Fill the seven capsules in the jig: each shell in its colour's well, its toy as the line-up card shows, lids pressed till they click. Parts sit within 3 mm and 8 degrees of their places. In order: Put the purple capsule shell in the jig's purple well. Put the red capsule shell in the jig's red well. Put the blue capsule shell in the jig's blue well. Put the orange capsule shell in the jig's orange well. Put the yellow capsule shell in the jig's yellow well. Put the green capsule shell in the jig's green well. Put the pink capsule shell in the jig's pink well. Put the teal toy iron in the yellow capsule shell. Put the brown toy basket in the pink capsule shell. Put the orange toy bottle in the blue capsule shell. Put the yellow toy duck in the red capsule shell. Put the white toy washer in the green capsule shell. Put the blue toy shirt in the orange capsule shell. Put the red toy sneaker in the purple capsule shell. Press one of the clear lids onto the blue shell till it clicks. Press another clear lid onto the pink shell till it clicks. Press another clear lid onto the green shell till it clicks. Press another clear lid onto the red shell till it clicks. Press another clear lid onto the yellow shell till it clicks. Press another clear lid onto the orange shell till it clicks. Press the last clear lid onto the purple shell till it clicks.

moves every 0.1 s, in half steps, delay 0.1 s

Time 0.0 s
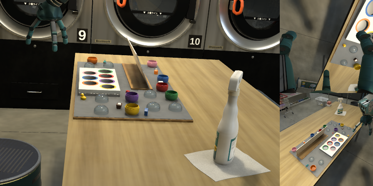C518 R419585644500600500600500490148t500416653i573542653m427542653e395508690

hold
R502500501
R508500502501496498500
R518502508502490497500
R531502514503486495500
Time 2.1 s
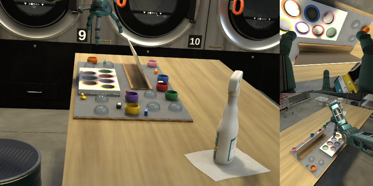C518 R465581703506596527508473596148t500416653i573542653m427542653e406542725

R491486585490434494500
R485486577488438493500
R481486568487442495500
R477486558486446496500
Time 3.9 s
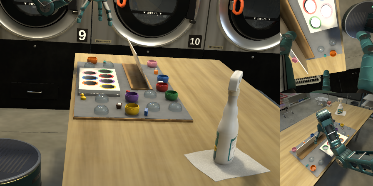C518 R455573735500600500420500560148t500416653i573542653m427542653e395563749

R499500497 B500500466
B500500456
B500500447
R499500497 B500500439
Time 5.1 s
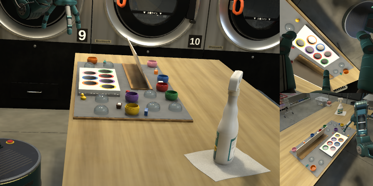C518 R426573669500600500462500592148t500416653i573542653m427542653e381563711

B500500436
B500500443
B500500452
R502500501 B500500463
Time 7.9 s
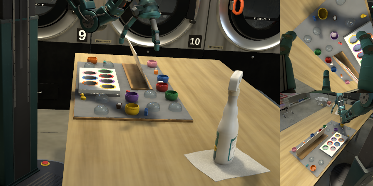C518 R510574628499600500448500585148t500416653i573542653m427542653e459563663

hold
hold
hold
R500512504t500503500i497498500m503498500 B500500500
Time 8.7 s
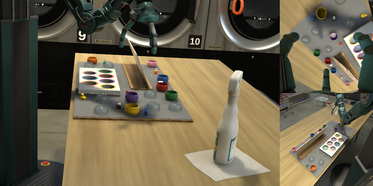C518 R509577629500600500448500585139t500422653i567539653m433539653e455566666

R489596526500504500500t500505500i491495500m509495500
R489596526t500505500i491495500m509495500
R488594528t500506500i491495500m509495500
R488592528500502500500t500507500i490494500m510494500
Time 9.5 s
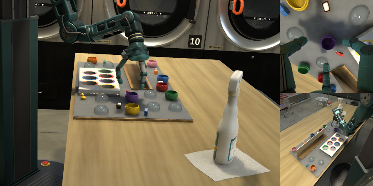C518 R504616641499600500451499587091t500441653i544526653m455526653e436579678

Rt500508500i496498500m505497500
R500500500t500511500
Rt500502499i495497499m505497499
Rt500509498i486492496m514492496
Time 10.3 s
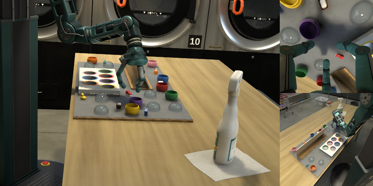C518 R503621642500600500452500588058t500460652i531518652m469518652e434579679

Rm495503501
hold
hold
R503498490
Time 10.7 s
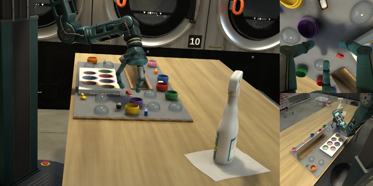C518 R503621642500600500452500588065t500459653i536521653m465520653e434579679

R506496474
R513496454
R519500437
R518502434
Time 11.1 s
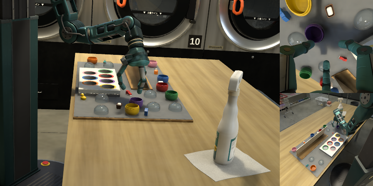C518 R505621635500600500452500588065t500459653i536521653m465520653e436578676

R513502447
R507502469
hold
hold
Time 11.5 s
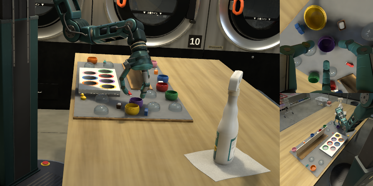C518 R507621625500600501452499588065t500459653i536521653m465520653e441575671

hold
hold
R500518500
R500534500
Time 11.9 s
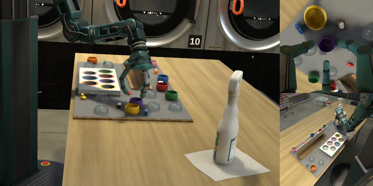C518 R508621626500600500452500588065t500459653i536521653m465520653e441575671

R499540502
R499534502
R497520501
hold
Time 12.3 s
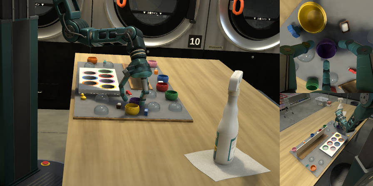C518 R507629626500600500452500588065t500459653i536521653m465520653e440576671

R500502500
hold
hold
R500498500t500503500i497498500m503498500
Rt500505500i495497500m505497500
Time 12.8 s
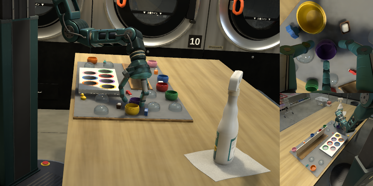C518 R507630626500600500452500588065t500459653i536521653m465520653e440576671

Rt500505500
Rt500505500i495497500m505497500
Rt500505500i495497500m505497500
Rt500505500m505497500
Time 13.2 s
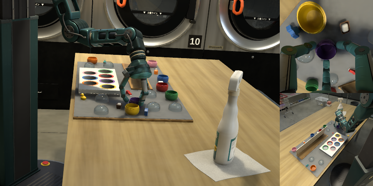C518 R507630626500600500452500588054t500465653i531518653m469518653e440576671

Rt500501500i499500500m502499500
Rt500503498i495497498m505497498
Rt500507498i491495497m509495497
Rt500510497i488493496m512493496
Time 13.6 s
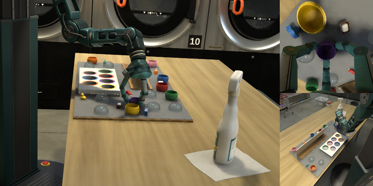C518 R507630626500600500452500588049t500467652i529517653m472516653e440576671

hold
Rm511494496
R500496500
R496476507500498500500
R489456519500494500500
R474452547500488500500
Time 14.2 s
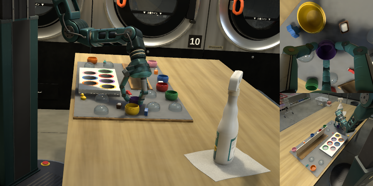C518 R507628626500600500451500587047t500468652i528516652m473516652e440576672

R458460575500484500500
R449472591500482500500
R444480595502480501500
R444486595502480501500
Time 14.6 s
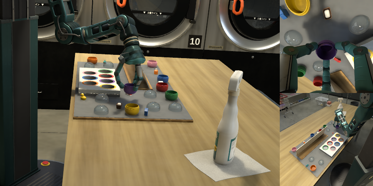C518 R499619640501600500442501582047t500468652i528516652m473516652e430580679

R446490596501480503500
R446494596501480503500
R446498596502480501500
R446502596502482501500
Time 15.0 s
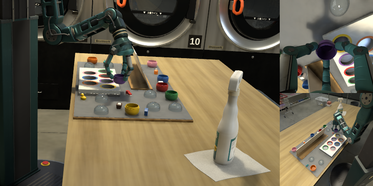C518 R488616661500600499431500572047t500468652i528516652m473516652e415584686

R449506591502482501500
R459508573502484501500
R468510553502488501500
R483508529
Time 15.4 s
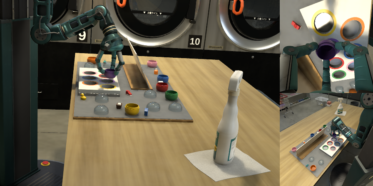C518 R477617680500600499422500562047t500468652i528516652m473516652e402584687

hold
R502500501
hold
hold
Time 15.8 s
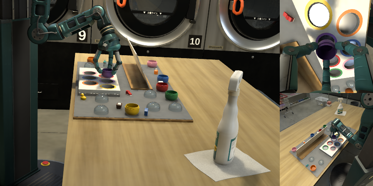C518 R475618683500600500420500560047t500468652i528516652m473516652e399583687

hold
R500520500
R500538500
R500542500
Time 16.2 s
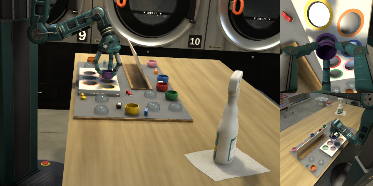C518 R475619683500600500420500561047t500468652i528516652m473516652e399583687

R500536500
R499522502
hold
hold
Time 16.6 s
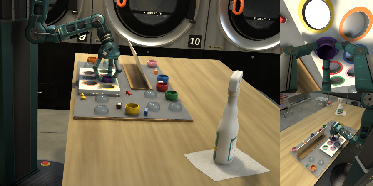C518 R475627683499600500420500560047t500468652i528516652m473516652e397583687

hold
Rt500504499i495496498m505497498
Rt500499500i499500500m501500500
Ri501500500m499500500
Rt500498500i501501500m499501500
Rt500498500i502501500m498501500
Rt500497500i502501500m498501500
Rt500493500i506504500m492505500
Rt500494500m491505500
Rm491505500
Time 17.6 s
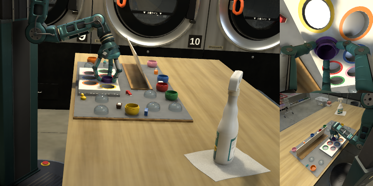C518 R475627684500600500420500560056t500462652i532518653m469518652e397583686

hold
R501488498m499501500
R501462494500502500500m502499500
R511454474500512500500
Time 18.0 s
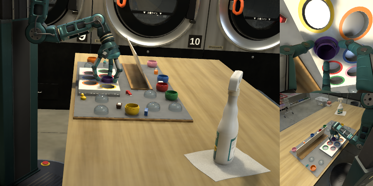C518 R475627684499600500420500560068t500459652i536521653m461522652e397583687

R525468438500524500500
R544484414500534500500
R558490409500536500500
R576490422498536499500
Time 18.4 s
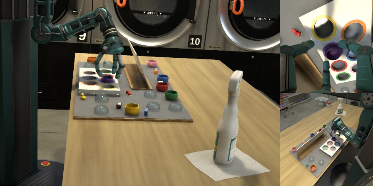C518 R478619675500600501428500570067t500459652i536521653m463521652e406584688

R590488442497534501500
R600486464497532501500
R605484488498530499500
R608486510498526499500
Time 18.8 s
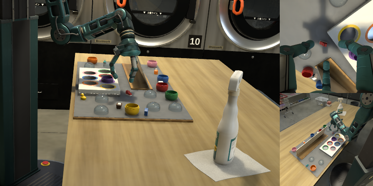C518 R498616659499600500451499587067t500458652i536521653m463521652e428581684

R605490527500524500500
R600494543500524500500
R593500555498522499500
R582510569498520499500
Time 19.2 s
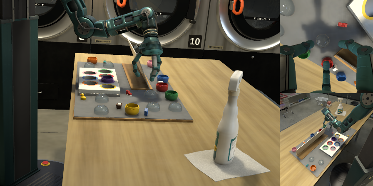C518 R521614664499600500469499595067t500458652i536521653m463521652e452572685

R567524579501518498500
R543530577501514498500
R518530564500510500500
R502522543500506500500
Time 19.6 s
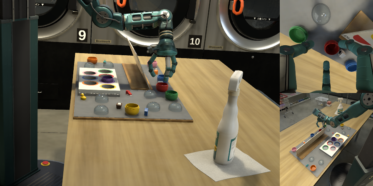C518 R535618679500600500482500598067t500458652i536521653m463521652e466561692

R498510520
hold
hold
hold
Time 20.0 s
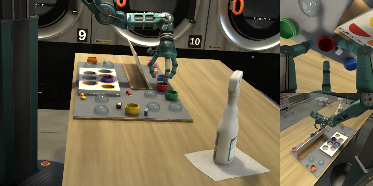C518 R536621685500600500484500599067t500458652i536521653m463521652e468559695

R499518497
R498534496
R498540499
R498534499
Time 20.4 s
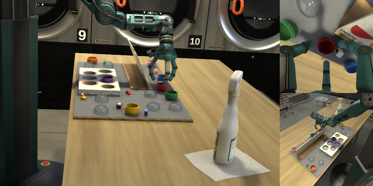C518 R536625685500600500484500599067t500458652i536521653m463521652e468559695

R498520499
hold
R500500500
R500500500
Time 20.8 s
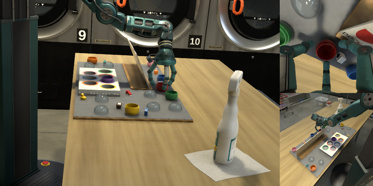C518 R535629685500600500484500599067t500458652i536521653m463521652e469558695

hold
Rt500503500i497499500m502499500
Rt500505500i496497500m504498500
Rt500505500m504498500
R500500500t500505500i496497500m504498500
Rt500505500i496497500m504498500
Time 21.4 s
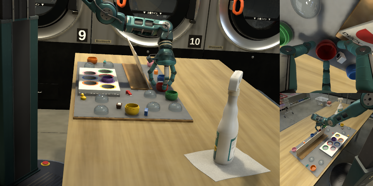C518 R535630685500600500484500599059t500463652i533519653m466519652e469558695

Rt500505500i496497500m504498500
Rt500505500i496497500m504498500
Rt500501500i499500500m501500500
Rt500503499i495497499m505497499
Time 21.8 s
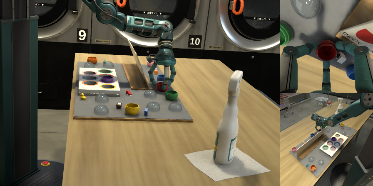C518 R536630685500600500484500599051t500468653i529517653m470518653e469558695

Rt500507498i491495497m509495497
Rt500509497i488493496m512493496
hold
R500496500i489494496
R500472500500496500500
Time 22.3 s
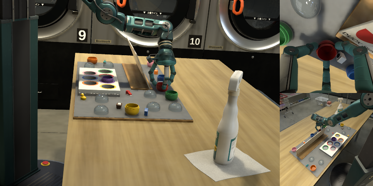C518 R536630685500600500484500599048t500469652i528516652m471517652e469558695

R497446501500488500500
R489434503500476500500
R484434504500468500500
R478438506500462500500
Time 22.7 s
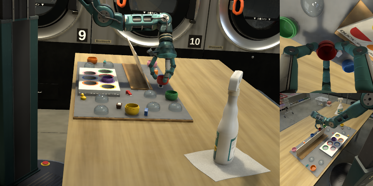C518 R535622685500600500478500598048t500469652i527516652m471517652e465562694

R477440507500462500500
R475442506500462500500
R473444507500462500500
R471446506499462502500
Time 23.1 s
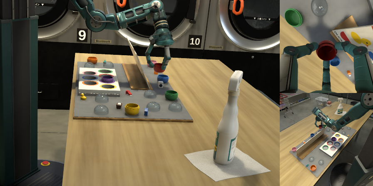C518 R530607686501600500450500586048t500469652i527516652m471517652e458568694

R468446507501462503500
R464446506502462501500
R459448506500462500500
R456448507500462500500
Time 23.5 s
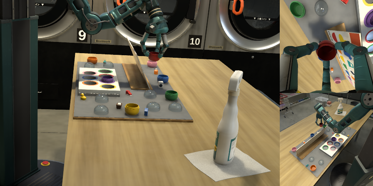C518 R523595688500600500427500569048t500469652i527516652m471517652e453571693

R451448508502462501500
R440454507501462503500
R429462509499462502500
R415486515499464502500
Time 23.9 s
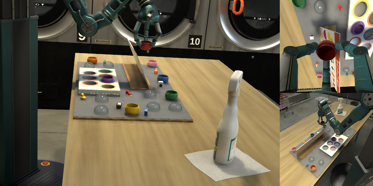C518 R514585689501600500413500548048t500469652i527516652m471517652e449573692

R404514520502468501500
R408544527502478501500
R416566532501488503500
R428582532501498503500
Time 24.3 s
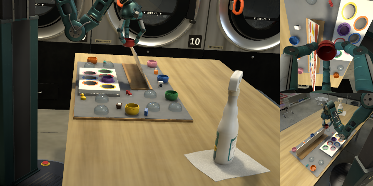C518 R493586694501600500403501524048t500469652i527516652m471517652e434580692

R438588531500506500500
R444594527500512500500
R449594523500516500500
R460580516500518500500
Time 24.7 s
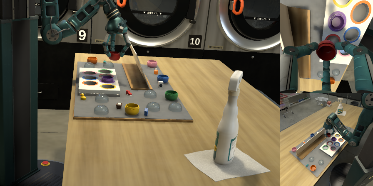C518 R479605700500600500404500526048t500469652i527516652m471517652e409584688

R473560510500514500500
R487532506502508501500
hold
hold
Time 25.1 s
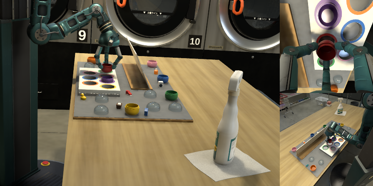C518 R472618703500600500407500536048t500469652i527516652m471517652e400583684

hold
hold
R500518500
R500536500
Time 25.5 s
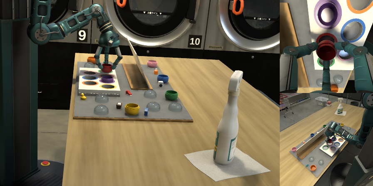C518 R473618703500600500407500536048t500469652i527516652m471517652e400583684

R498542499
R498534499
R500520500
hold
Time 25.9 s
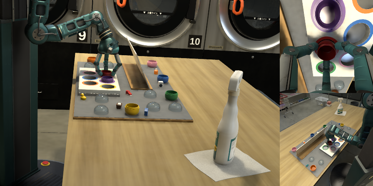C518 R472626703499600500407499536048t500469652i527516652m471517652e397583683

hold
R500500500
Rt500506498i492495497m507495497
Rt500502499i497498499m503498499
Rt500499500i501500500m499500500
Rt500499500i501501500m499501500
Rt500498500i501501500m498501500
Rt500498500i502501500m498501500
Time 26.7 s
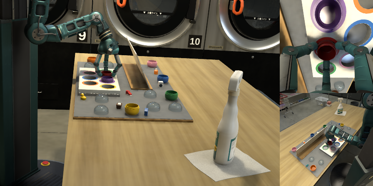C518 R472627703500600500407500536051t500467652i529517652m470518652e397583683

Rt500494500i505503500m496503500
Rt500493500i506504500m495503500
Rm497502500
hold
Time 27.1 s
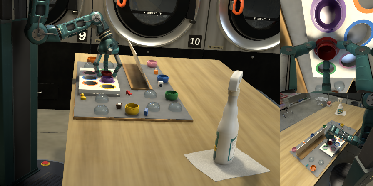C518 R472627703500600500407500536061t500462652i533519653m466520652e397583683

R500494500
R500470500
R503442499
R509416501
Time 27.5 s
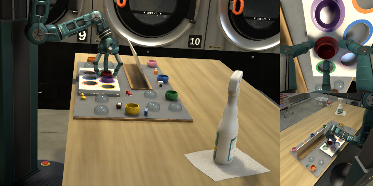C518 R472625703499600500407499536065t500459652i536521653m465520652e398583683

R517400503
R533394508
R549400511
R568412515
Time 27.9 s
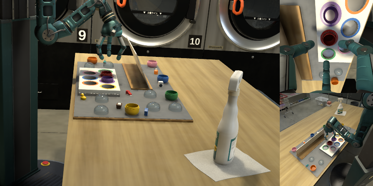C518 R476604704500600500407500536066t500459652i536521653m465520652e410584689

R582426518
R593446523500502500500
R600464524
R604492524
